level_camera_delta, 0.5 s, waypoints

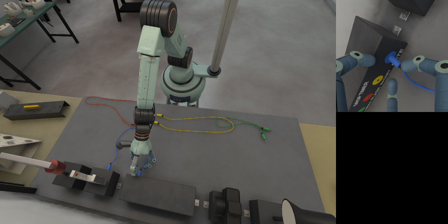R -193 687 146, -18 71 -68, 18 71 69, 42, tips 0 -39 137, 21 13 133, -21 13 133. Base. Camera 753, -8 84 54, 100 9 0

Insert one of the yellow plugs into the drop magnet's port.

R518465547505526485488t500515496i499499500m501499500
